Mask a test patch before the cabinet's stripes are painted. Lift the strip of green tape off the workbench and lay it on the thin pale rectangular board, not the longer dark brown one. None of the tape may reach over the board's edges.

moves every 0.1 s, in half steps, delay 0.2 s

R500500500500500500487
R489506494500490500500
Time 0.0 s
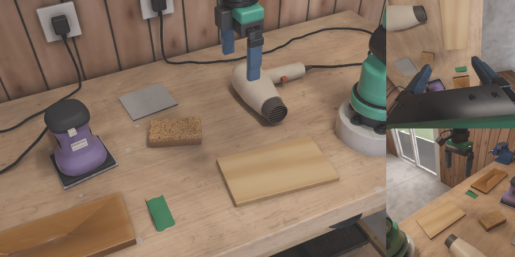C541 R513590386500600500537500407076

R470514483500476500474
R449528469500460500500
R433542460500446500460
R424554456500434500500
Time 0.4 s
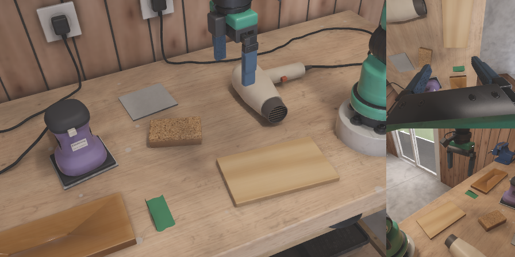C541 R509592384500600500547500412068

R424560456500432500487
R426562457500434500500
R429566459500434500487
R433570462498432502500
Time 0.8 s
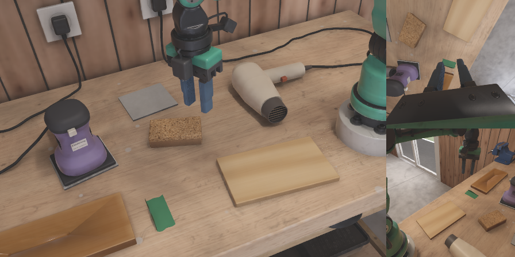C541 R494603375501600500581500441024

R438574463498432502500
R440580465500434500500
R445584468500434500500
R456584474500438500500
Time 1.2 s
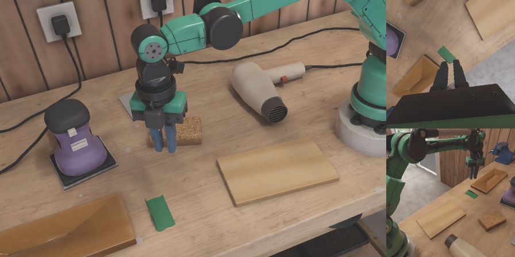C541 R480618367500600500599500485011

R470576483500446500500
R482562489500456500500
R491542496498470502500
R496526499498484502500
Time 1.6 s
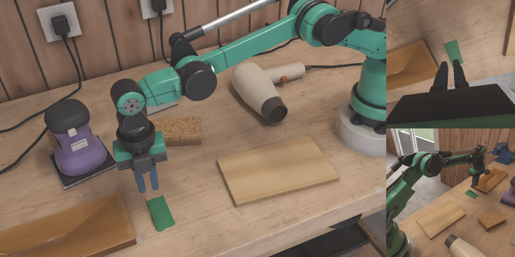C541 R472635362501600500597499526011

R498512500500494500500
hold
hold
hold
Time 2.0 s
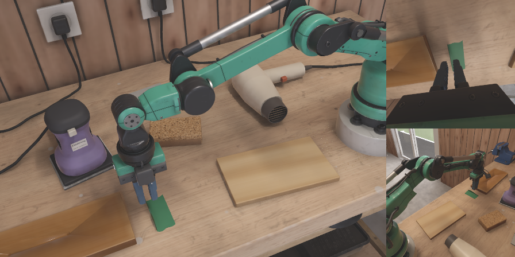C541 R471639362500600500593500536011

R506520480500498500500
R511540463
R510542469
R504530489
R502522498
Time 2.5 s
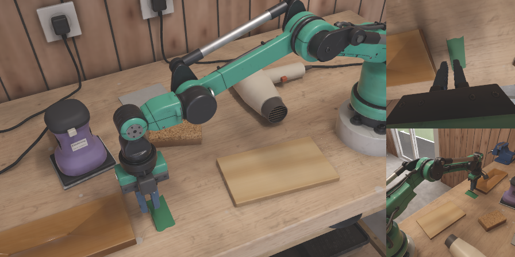C541 R473643358500600500593500537011

R500516500
R500508500
hold
hold
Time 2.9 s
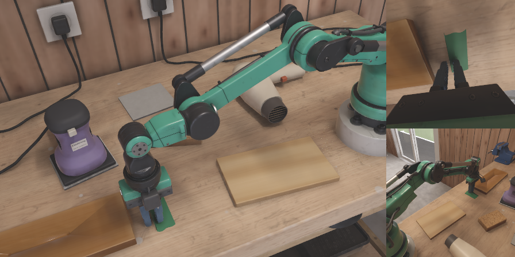C541 R473648357500600500593500537011

R500500500500500500490
hold
hold
hold
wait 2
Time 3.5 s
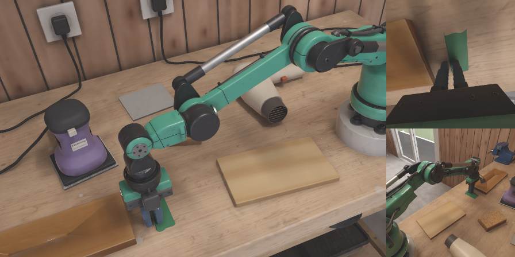C541 R473649357500600500593500537002

R502498502
R504494501
R509488502
R513480506
R518478507
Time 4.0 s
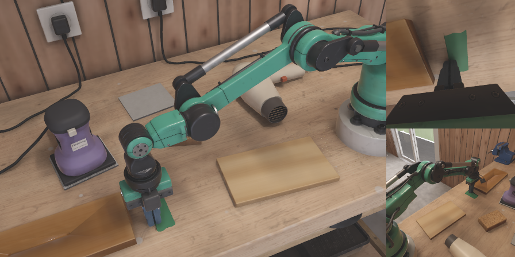C541 R473649357500600500593500537002

R518474507
R520470508
R520468508
R520470508
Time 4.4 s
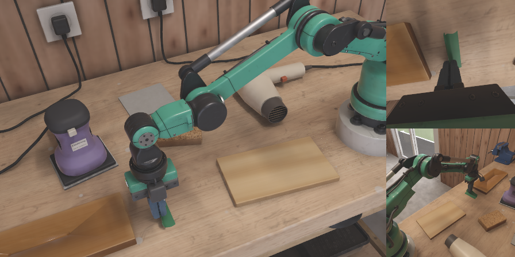C541 R476644358500600500593500537002

R520470508
R518476507
hold
hold
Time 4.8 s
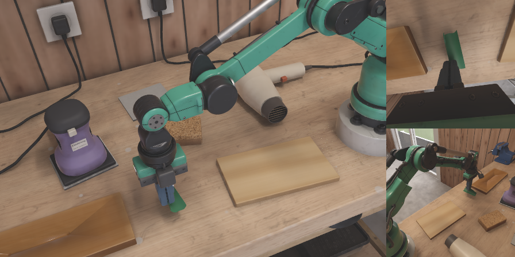C541 R481638360500600500593500537002

hold
hold
R502498502
R522490508498502502500
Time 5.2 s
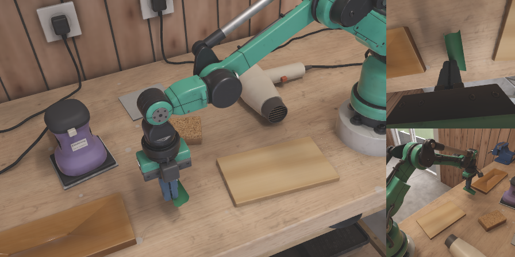C541 R482636360500600500593500537002

R546480517499504504500
R573476529499506506500
R589476538497506507500
R598480542497506507500
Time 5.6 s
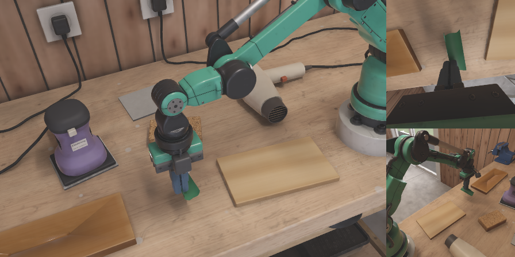C541 R488634363498600500593502536002

R602486543498508509500
R602496541498508509500
R600506542497508507500
R587518536499506506500
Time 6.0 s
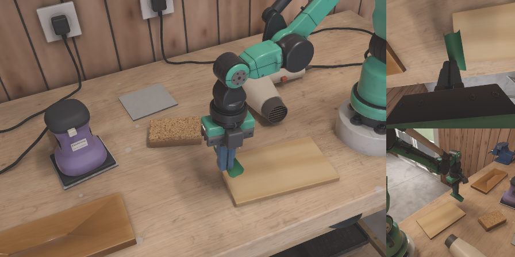C541 R508630371492600498595509531002

R571524531499506506500
R547526519499504504500
R527522511
R511512504500502500500
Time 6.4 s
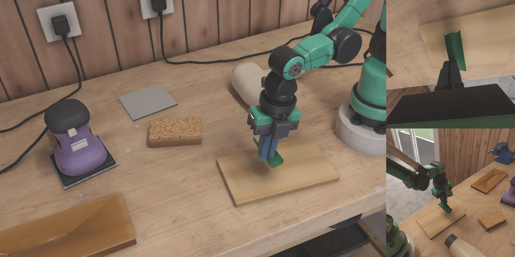C541 R525634378487599497596514526002

R504504501
hold
hold
R498522500
R498542500
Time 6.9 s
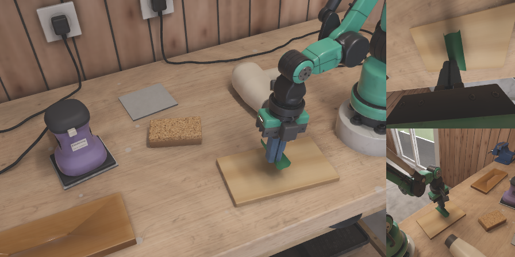C541 R527636378487599497596514525002

R500542500500502500500
R502528500
R500516500
R500508500500500500516
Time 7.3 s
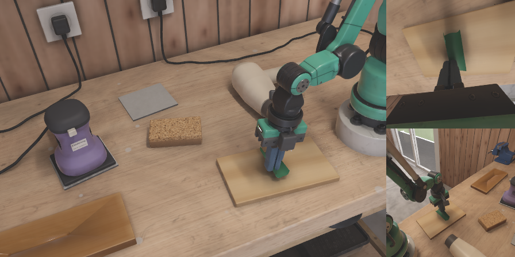C541 R527642379487599497596514525002

hold
hold
hold
hold
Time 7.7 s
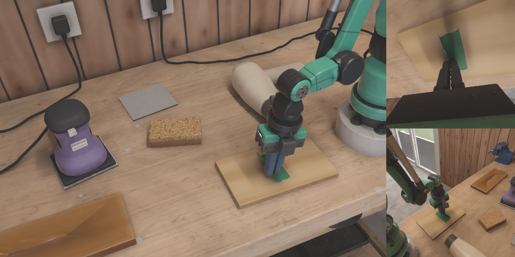C541 R527645379487599497596514525013

R502502500
R504504501
R502506502
R500506502
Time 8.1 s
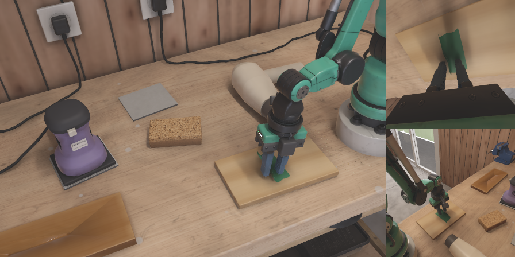C541 R527645378487599497596514525018

R500504500
hold
hold
R500500500
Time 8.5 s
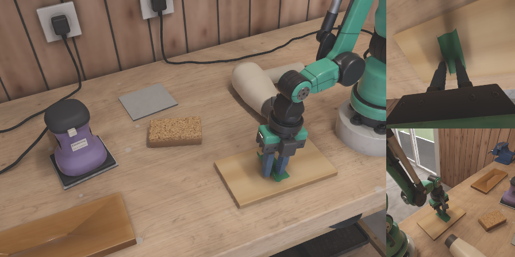C541 R527645379487599497596514525017

R500496500
R500492500
R500484500
R502472500
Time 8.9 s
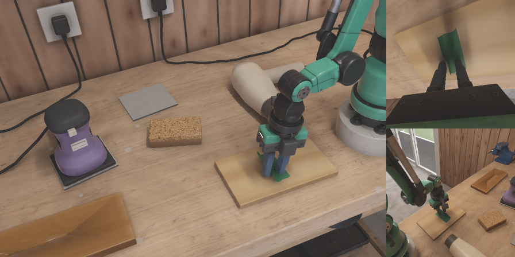C541 R527645379487599497596514525018

R502458500500500500540
R502446500500500500540
R502438500500500500540
R500442500500500500540
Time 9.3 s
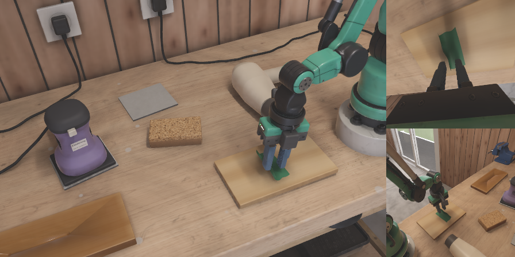C541 R528640379487599497596514525018

R500452500500500500540
R500474502498500500537
hold
R500500500
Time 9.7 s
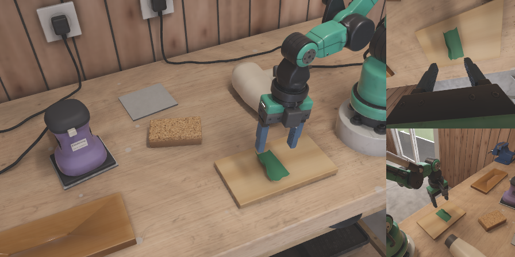C541 R528628379487599497596513525057

hold
hold
hold
hold
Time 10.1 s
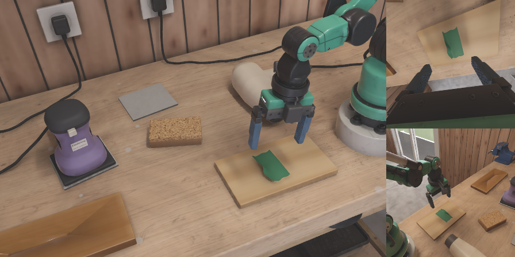C541 R528627379487599496596514525076

hold
hold
hold
hold
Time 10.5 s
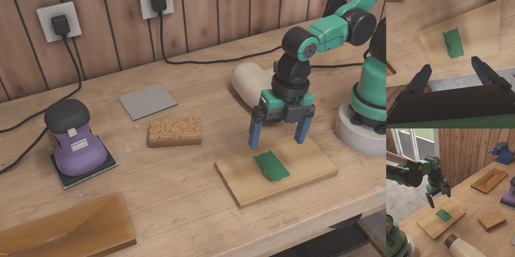C541 R528627379487599496596514525076

hold
hold
hold
hold
